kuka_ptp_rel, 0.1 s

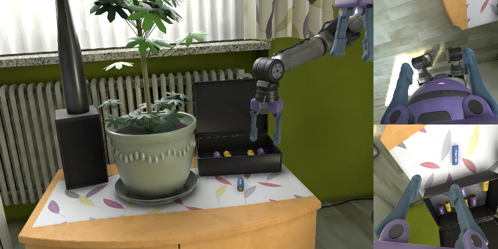R joints 23 51 -43 90 51 -76 -24, 441 -388 158, 4 -2 -100, 78 -63 4, 57. L joints 83 3 -84 98 84 -97 95, 372 -62 433, 0 0 -100, 0 -100 0, 100. Torso joints 67. Camera 777 602 505, -9 -96 -27, -99 11 -6

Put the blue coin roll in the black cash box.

R: PTP_REL {A1 2.66, A2 -3.17, A3 -1.32, A4 -6.38, A5 -0.29, A6 1.89, A7 -6.70}
R: GRIP(51.3)
